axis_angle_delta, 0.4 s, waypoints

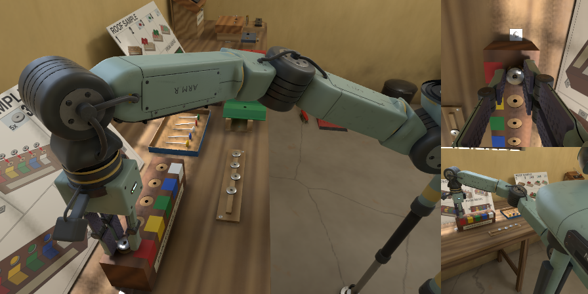R 676 456 105, 0 0 -100, 95 33 -1, 22. Base. Camera 438 604 479, 34 -71 -62, -90 -44 1

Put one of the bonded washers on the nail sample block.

position: 0.1 -0.1 -0.8; gripper: 2.0
base: 0.0 0.0 0.0
